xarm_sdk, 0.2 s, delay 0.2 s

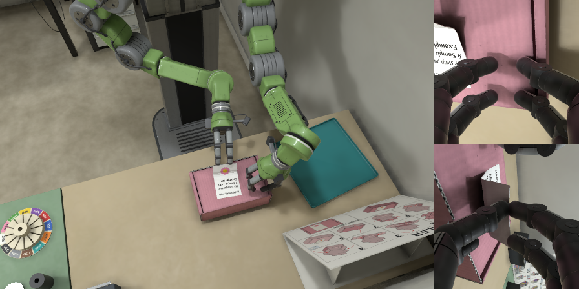R 500 -26 898, 92 -23 -33, 32 -8 95, 0, tips 19 -4 147, 18 8 147, -18 8 147, -18 -37 147. L 591 54 872, -5 -31 -95, 19 93 -31, 16, tips 18 16 147, 18 -16 147, -18 -16 147, -18 16 147. Base. Camera 925 -188 1826, -46 15 -88, 30 95 1
right.set_servo_cartesian([499.6, -26.1, 898.3, 109.0, 0.0, 75.9])
right.set_gripper_position(0)
right.move_thumb(18.9, -3.9, 147.1)
right.move_index(18.4, 8.4, 146.7)
right.move_middle(-18.4, 7.5, 146.8)
right.move_ring(-18.4, -37.2, 146.8)
left.set_servo_cartesian([590.7, 54.4, 871.8, -162.0, 0.4, 168.9])
left.set_gripper_position(109)
left.move_thumb(18.4, 16.2, 146.7)
left.move_index(18.4, -16.0, 146.9)
left.move_middle(-18.4, -16.2, 146.6)
left.move_ring(-18.4, 15.9, 146.6)
base.move(0.0, 0.0, 0.0)

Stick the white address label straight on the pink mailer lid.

right.set_servo_cartesian([498.8, -26.0, 895.4, 109.0, 0.0, 75.9])
right.set_gripper_position(3)
right.move_thumb(18.9, 7.4, 140.8)
right.move_index(18.4, -9.7, 138.4)
right.move_middle(-18.4, -8.0, 138.7)
right.move_ring(-18.4, -19.7, 143.7)
left.set_servo_cartesian([590.5, 54.4, 869.7, -161.9, 0.3, 168.9])
left.set_gripper_position(121)
left.move_thumb(18.4, 17.7, 146.8)
left.move_index(18.4, -15.3, 147.5)
left.move_middle(-18.4, -16.4, 146.5)
left.move_ring(-18.4, 18.5, 147.5)
base.move(0.0, -0.1, 0.0)
